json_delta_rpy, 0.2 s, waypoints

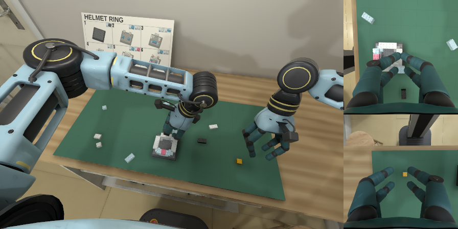R 353 -204 931, -37 1 -93, 1 100 1, 27, tips 19 -22 131, 19 21 131, -19 22 131, -19 -22 131. L 404 66 884, 1 37 -93, 100 0 1, 0, tips 19 6 130, 19 -7 130, -19 -13 131, -19 15 131. Base. Head 10 53. Camera 126 12 1354, 58 10 -80, 17 -98 0

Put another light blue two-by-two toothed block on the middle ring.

{"right": {"position": {"x": 0.1, "y": -0.1, "z": -0.1}, "thumb": {"thumb_x": 0.0, "thumb_y": -0.5, "thumb_z": 0.2}, "index": {"index_x": 0.0, "index_y": 0.2, "index_z": 0.0}, "middle": {"middle_x": 0.0, "middle_y": 0.7, "middle_z": 0.1}, "ring": {"ring_x": 0.0, "ring_y": -0.1, "ring_z": -0.1}}, "left": {"position": {"x": -49.9, "y": 2.4, "z": 0.4}, "rotation": {"roll": 0.5, "pitch": 0.6, "yaw": -0.4}, "thumb": {"thumb_x": 0.0, "thumb_y": -2.6, "thumb_z": -0.9}, "index": {"index_x": 0.0, "index_y": 3.2, "index_z": -1.3}, "middle": {"middle_x": 0.0, "middle_y": 5.8, "middle_z": -1.9}, "ring": {"ring_x": 0.0, "ring_y": -5.9, "ring_z": -1.6}}, "head": {"pan": 0.1, "tilt": 0.0}}
